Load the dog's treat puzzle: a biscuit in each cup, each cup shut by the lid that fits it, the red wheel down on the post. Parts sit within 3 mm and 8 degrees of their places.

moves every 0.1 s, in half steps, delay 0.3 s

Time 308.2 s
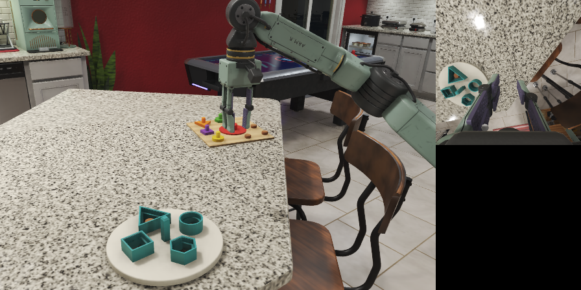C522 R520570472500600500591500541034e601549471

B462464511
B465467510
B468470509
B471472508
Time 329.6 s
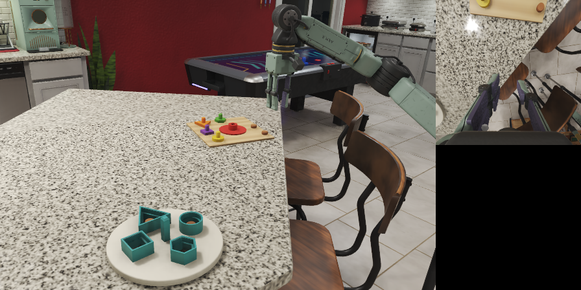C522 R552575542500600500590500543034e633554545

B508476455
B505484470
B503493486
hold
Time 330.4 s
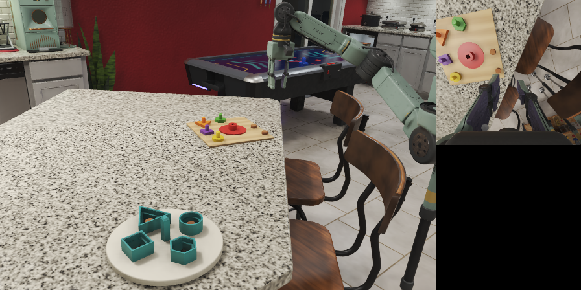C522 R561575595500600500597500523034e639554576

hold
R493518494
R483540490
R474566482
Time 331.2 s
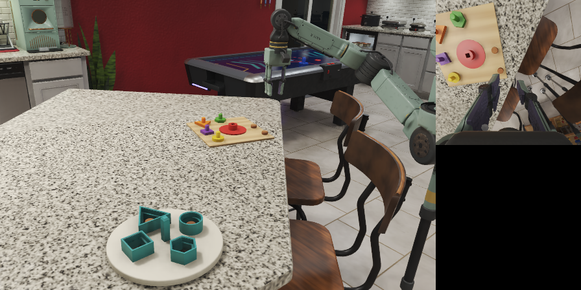C522 R556585591500600500597500523034e638561579

R493552492
R499526498
hold
hold
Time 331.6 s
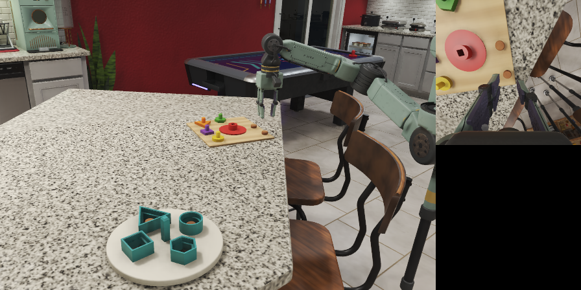C522 R551602588500600500597500523034e638567581

hold
R500512500e504492499
R499526498e510486498
R500536500e512498502
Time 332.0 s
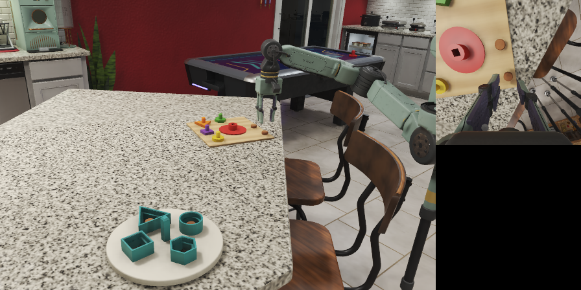C522 R551606587500600500597500523034e638569582

R502538499
R502536499
R500528500
R498516501
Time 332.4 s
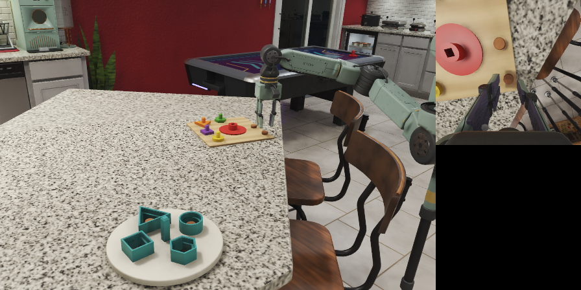C522 R551612587500600500597500523034e640569582

hold
R500500500
R502498499500500500485
hold
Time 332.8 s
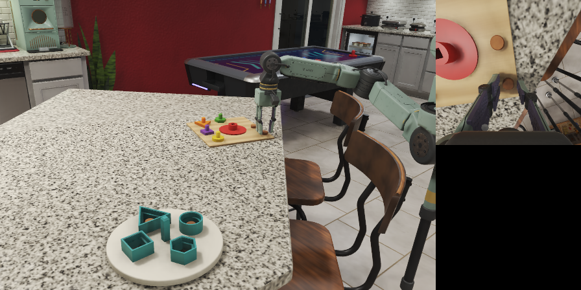C522 R551616587500600500597500523034e640571583

R500500500
hold
hold
hold
hold
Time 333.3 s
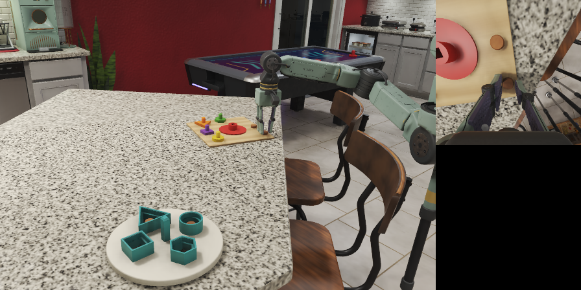C522 R551616587500600500597500523021e640571583

hold
R500482500
R500462500
R500436500
R500416500
R500406500
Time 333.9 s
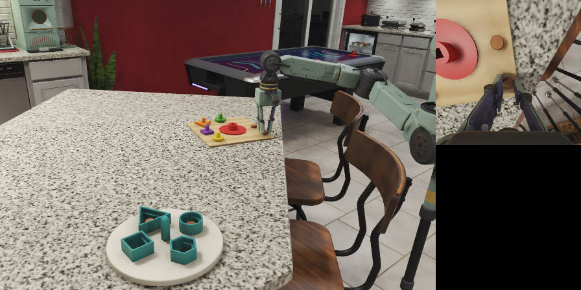C522 R551614587500600500597500523020e640569582

R498402501
R493406505
R491416510
R487440516
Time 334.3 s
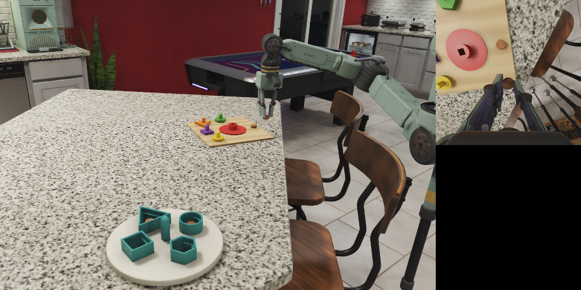C522 R551598587500600500597500523020e638562579

R483466517
R489488511
hold
hold
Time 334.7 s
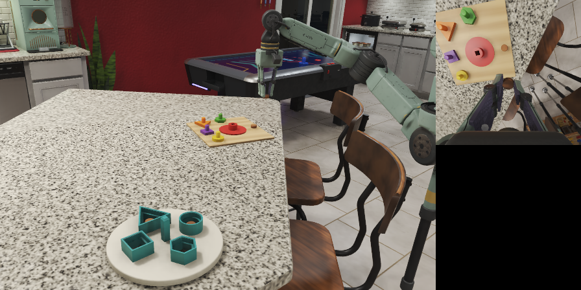C522 R549579590500600500597500523020e629554572

hold
B500501501
B498505509
R500500500 B495512524
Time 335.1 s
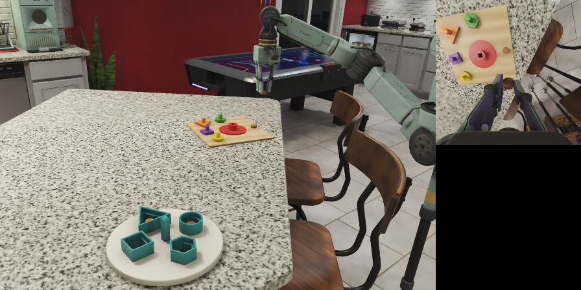C522 R548578591500600500597500523020e629554572

B491521540
B488528553
B486532561
B485534565
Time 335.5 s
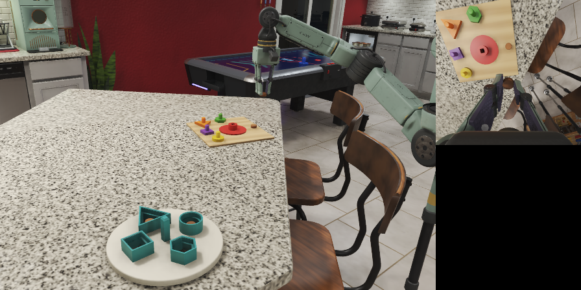C522 R545579580500600499596500527020e626554561

B486533563
B488528555
B490523545
B493515530
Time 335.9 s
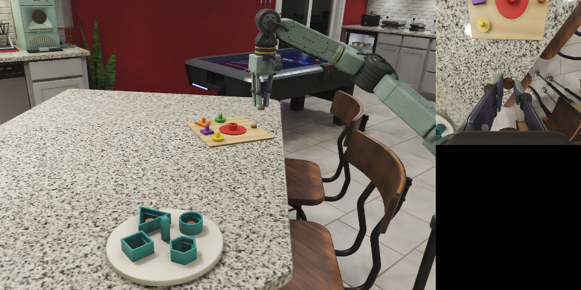C522 R540579532500600500590500544020e623554529

R499500503 B497507514
hold
hold
hold
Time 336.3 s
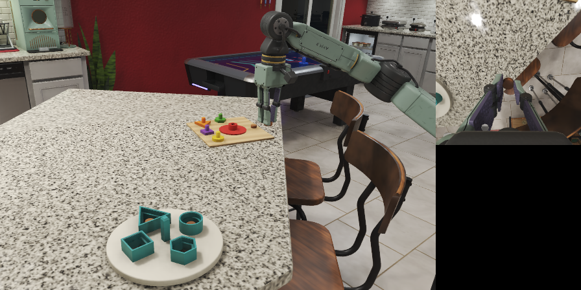C522 R542578504500600501584500554020e624554514

hold
hold
hold
hold
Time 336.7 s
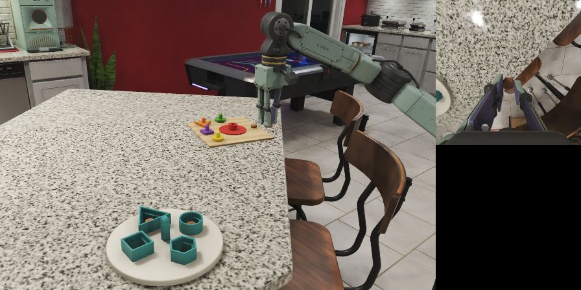C522 R541579503500600500584500555020e624554513

B504502500
B511506500
B519512500
B527517500
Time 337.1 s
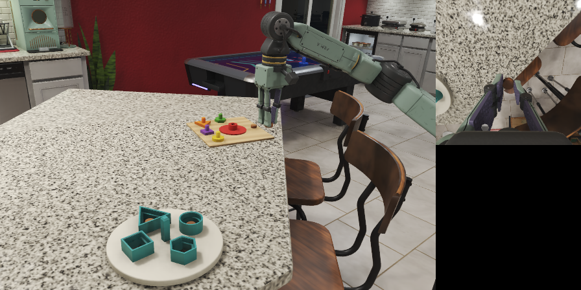C522 R541578503500600500584500555020e624554513

B535522500
B542525500
B547529500
B552532500
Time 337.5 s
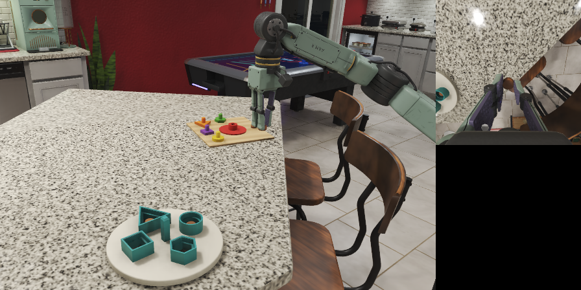C522 R533578492500600500584500555020e616554502

B555533501
B558535501
B559536500
B559536500
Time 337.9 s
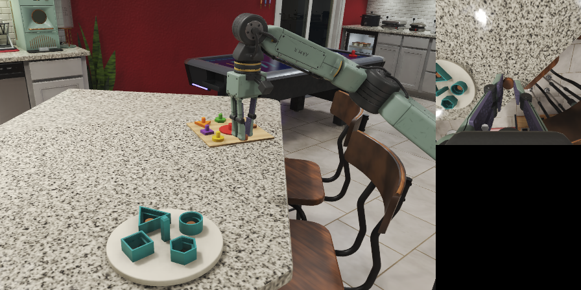C522 R518578472500600500584500555020e600554482

B557534500
B555533500
B551531500
B546529501
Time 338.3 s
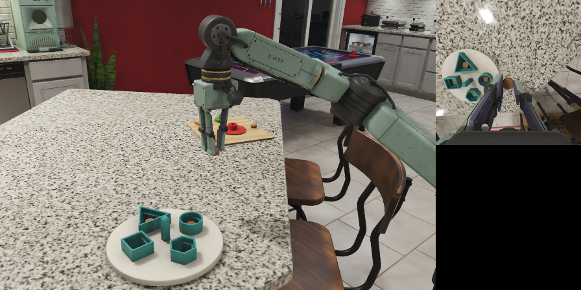C522 R499578448500600500584500555020e581554458

B542526501
B535521500
B527516500
B519512500
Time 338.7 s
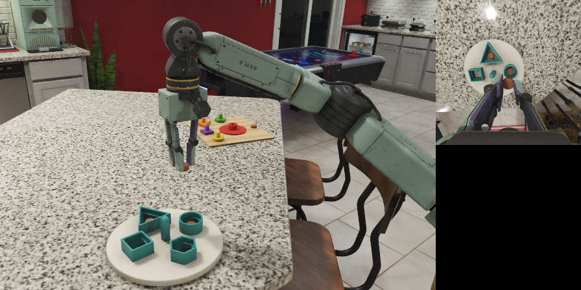C522 R484579428500600500584500555020e567554439

B511507500
hold
hold
hold
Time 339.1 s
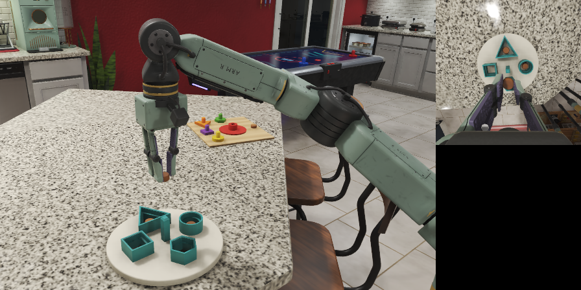C522 R478579420500600500584500555020e561554431

hold
hold
hold
hold
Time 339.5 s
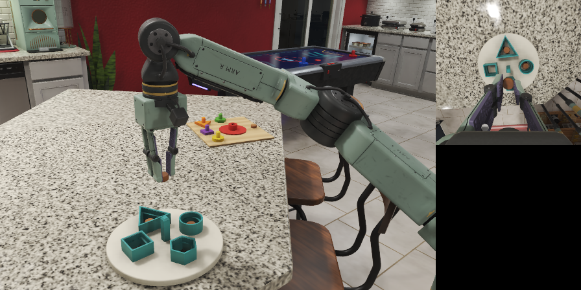C522 R478579420500600500584500555020e560554431

R491512493
R481526484
R470544473
R461556466
R458564463
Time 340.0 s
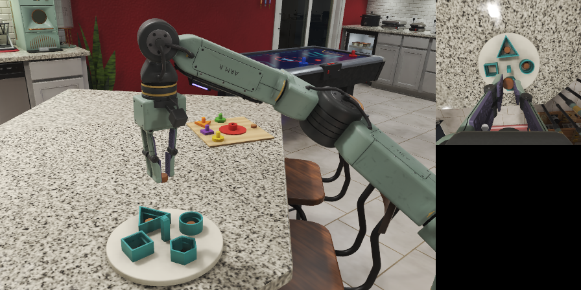C522 R477579420500600500584500555020e560554430

R463562467
R474550478
R487536488
R494518496
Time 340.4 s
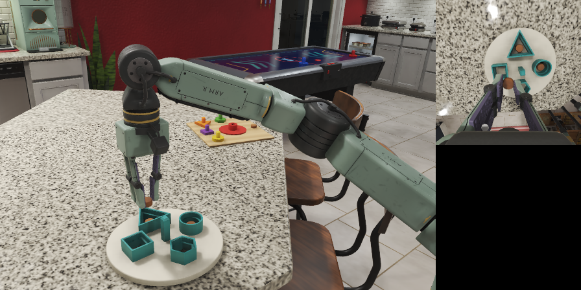C522 R469593412500600500584500555021e552561427

hold
hold
hold
hold
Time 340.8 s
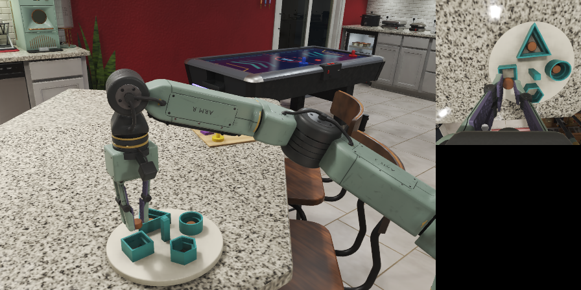C522 R466599410500600500584500555021e551563427

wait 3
R501510502
R501520502
R501528502
R500526500
R500524500
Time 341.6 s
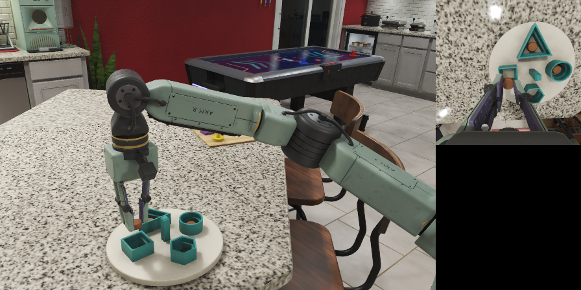C522 R466600410500600500584500555021e551564428

R500522500
R500518500
R500516500
hold
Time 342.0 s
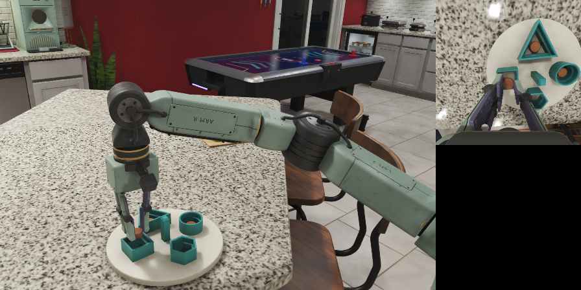C522 R466606410500600500584500555021e551567429

hold
hold
R500500500500500500507
hold
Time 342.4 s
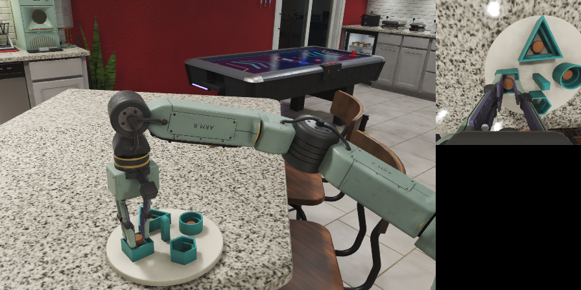C522 R466609410500600500584500555021e552568430

hold
hold
hold
hold
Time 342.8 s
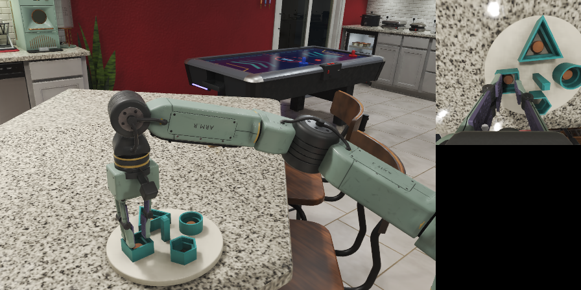C522 R466609410500600500584500555028e552568430

R500482500
R500460500
R502436499
R502418499500500500506
R510408509
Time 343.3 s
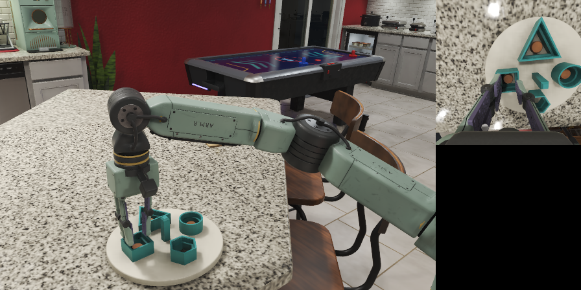C522 R466604410500600500584500555028e551566429

R522410517
R538426532
R550448545
R547474542
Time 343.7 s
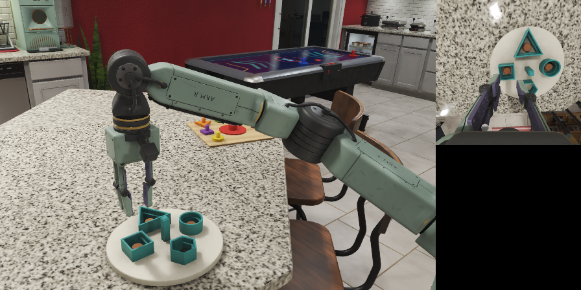C522 R468586412500600500584500555034e552557424

R535490529
R516500513
hold
R500502500
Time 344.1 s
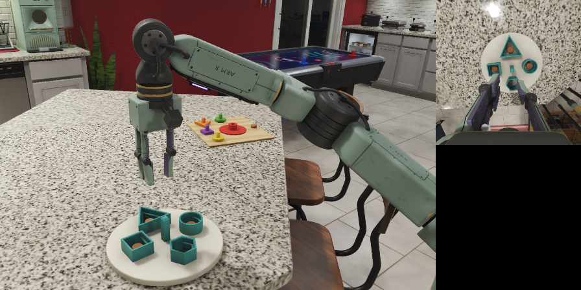C522 R477579419500600500584500555034e558554429

R500500500
B499500500
B495497500
B488493500
B480487500
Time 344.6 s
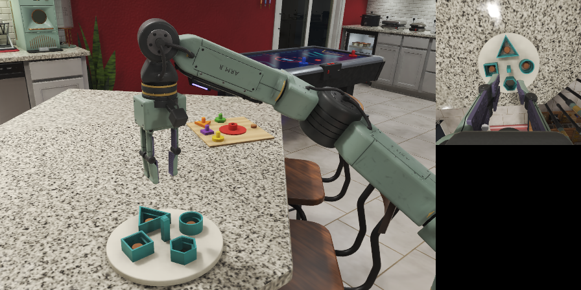C522 R478579420500600500584500555034e560554431

B472483500
B464478500
B458474500
B453471500
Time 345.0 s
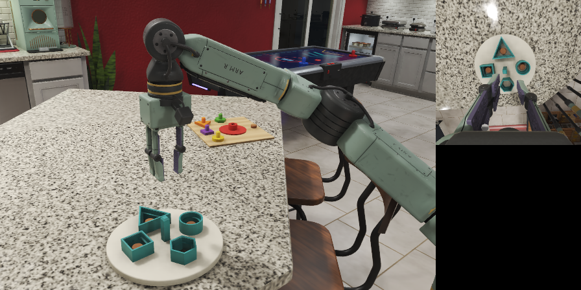C522 R482579426500600500584500555034e566554438

B448469500
B445467500
B444465500
B442464500
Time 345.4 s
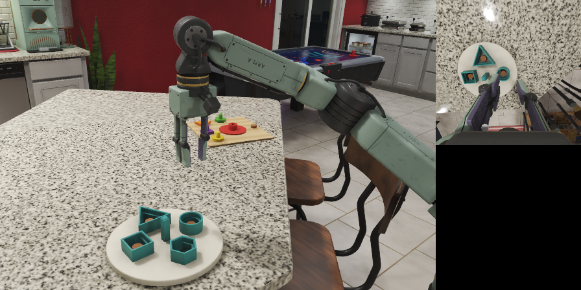C522 R494579441500600500584500555034e576554451

B441464500
B442465500
B447468500
B451470500
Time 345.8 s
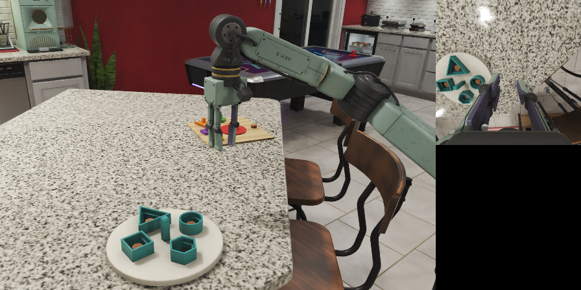C522 R513579467500600500584500555034e598554480

B455472500
B460476499
B468481499
B475485500
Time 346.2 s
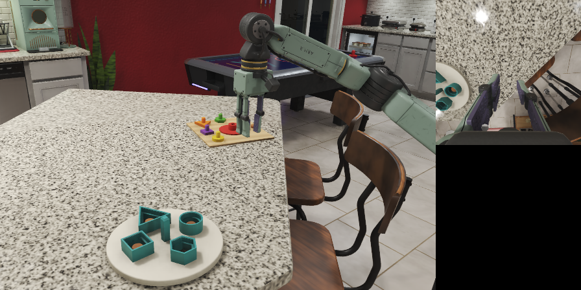C522 R528579486500600500584500555034e610554496

B484490501
B492495500
hold
hold
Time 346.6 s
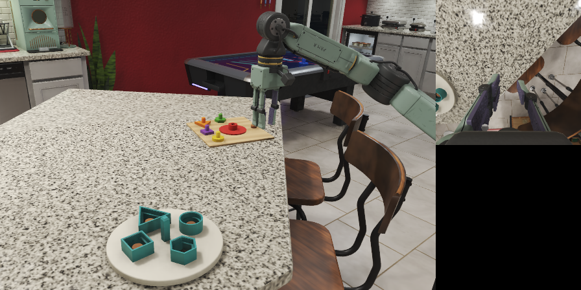C522 R540578501500600500584500555034e622554511

hold
hold
hold
B501498495
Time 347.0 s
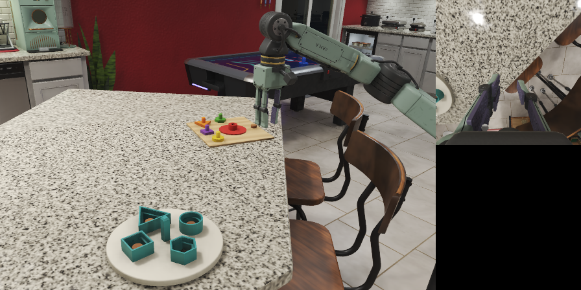C522 R540579502500600500584500555034e622554512

B503491483
B505482467
B507474452
B508469442
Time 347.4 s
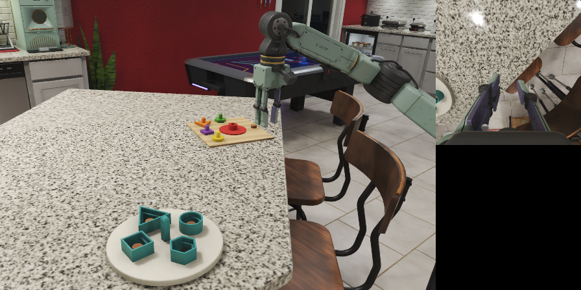C522 R540578504500600500584500554034e622554513

B508466437
B508465435
B508467438
B507472448
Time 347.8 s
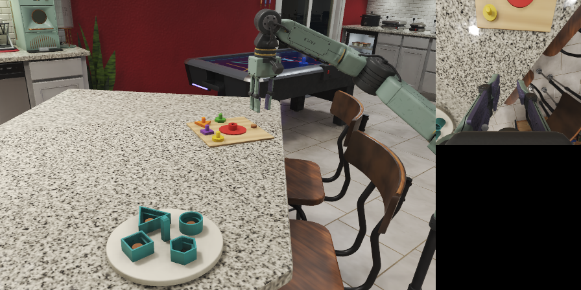C522 R541578548500600500592500539034e623554543

B506479459
B504488476
hold
hold
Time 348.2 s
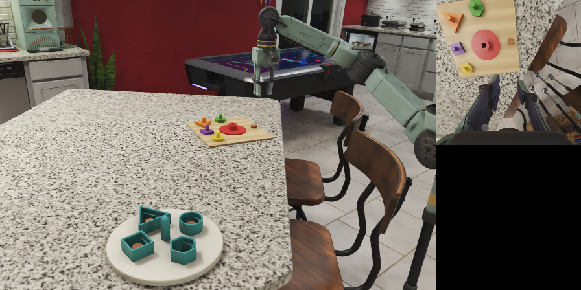C522 R547579586500600500597500524034e628554566

hold
hold
hold
hold
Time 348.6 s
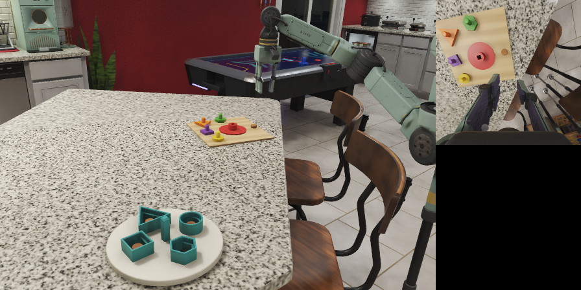C522 R549578592500600500598500522034e629554573

hold
R494514511
R488534524
R480558538
R476574544
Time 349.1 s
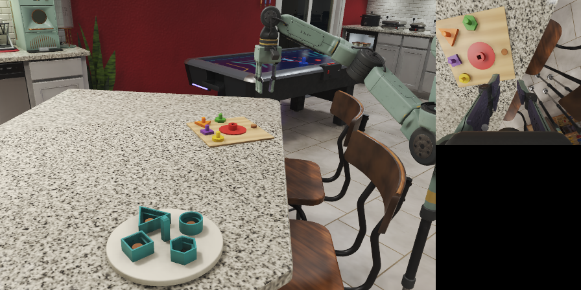C522 R549578592500600500598500522034e630554573

R476584544
R480584536
R488568524
R494550513
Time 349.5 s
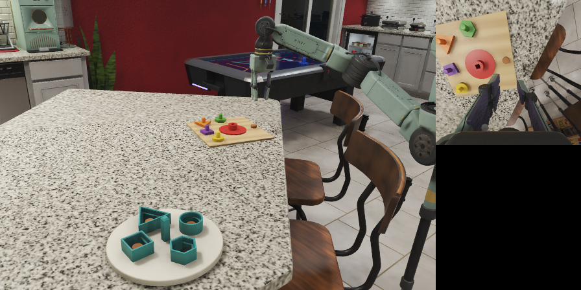C522 R545590599500600500598500522034e626560574

R498524505
hold
hold
hold
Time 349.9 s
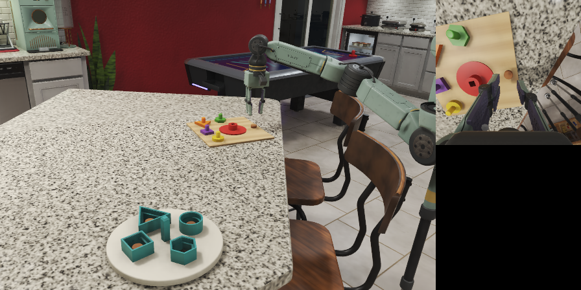C522 R542605605500600500598500522034e625567576

hold
R499500498
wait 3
R502512499
R502526499
R500536500
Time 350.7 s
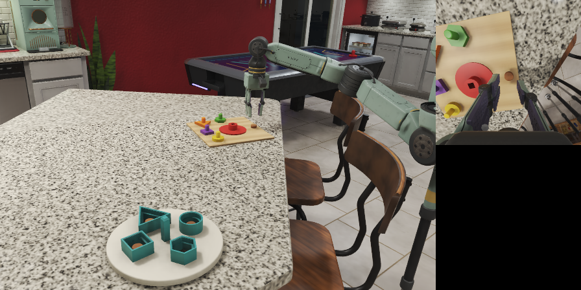C522 R542606605500600500598500522034e625568577

R499540498
R502536499
R501528502
R500514500
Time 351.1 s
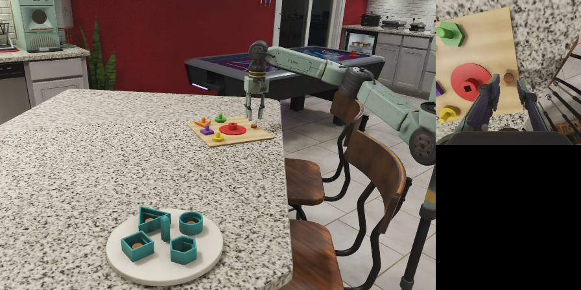C522 R542610605500600500598500522034e626570578

hold
hold
R500500500500500500485
hold
